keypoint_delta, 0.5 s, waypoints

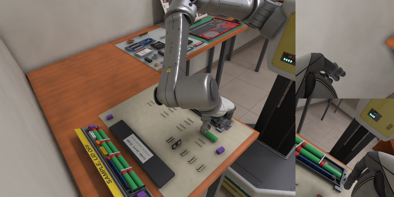R 166 471 388, -1 100 -1, 83 1 55, 14, tips 16 30 122, 18 72 123, 7 47 80, -11 43 71. L 339 225 58, 0 100 0, 79 0 61, 104, tips 9 10 133, 25 -112 135, 6 -113 135, -11 -113 131. Base. Camera 530, -6 65 75, 100 10 0

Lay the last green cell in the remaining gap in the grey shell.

R494549499506500504498499499t500501499i500500500m500500500r500500500 L501499501 B500500500
